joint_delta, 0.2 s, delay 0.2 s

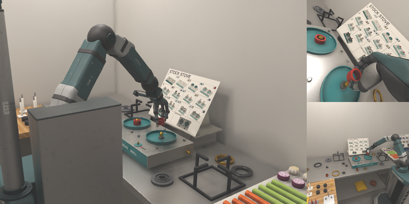R joints 70 30 103 10 0, 275 -560 172, 0 0 -100, 34 -94 0, 35, tips 15 20 124, 24 70 125, 6 70 125. Torso joints 684. Base. Camera -883 290 695, 79 -55 -29, -57 -82 1

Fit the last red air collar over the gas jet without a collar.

R501500500500499485t501513497i499493498m500494498 B491500500
